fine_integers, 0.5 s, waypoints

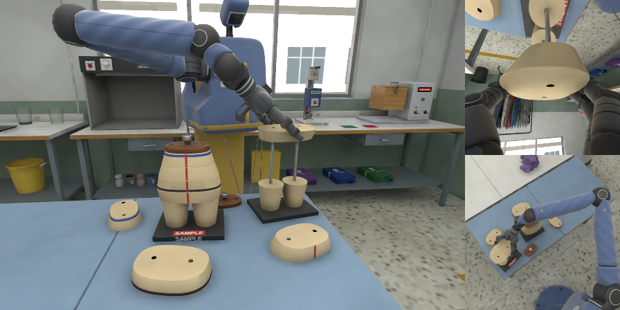R 743 -70 282, 0 73 -69, -100 5 5, 112, tips 0 -69 177, 15 64 178, -15 67 178. Base. Camera 1450 -513 445, -90 34 -29, 35 94 0
74277,-7009,28243,-16900,18080,7780,11193,0,-6902,17659,1517,6352,17826,-1517,6731,17825,0,0,0

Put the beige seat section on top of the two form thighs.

74274,-7039,19698,-16895,18077,7778,9720,0,-4711,17798,1517,4221,17818,-1517,4368,17822,7,-7,-2
